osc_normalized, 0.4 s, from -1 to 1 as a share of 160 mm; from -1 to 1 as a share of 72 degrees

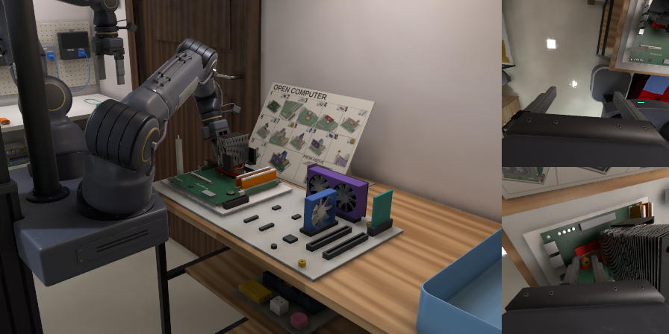R 532 87 824, 0 -37 -93, -21 -91 37, 23. L 315 348 1073, 0 0 -100, 0 -100 0, 110. Base. Camera -345 -1014 1315, 63 70 -34, 74 -67 0

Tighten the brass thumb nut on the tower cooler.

[0.001, 0.000, -0.001, 0.008, 0.245, 0.605, 0.59, 0.000, 0.000, 0.000, 0.000, 0.000, 0.000, -1.00, 0.000, 0.000, 0.000]
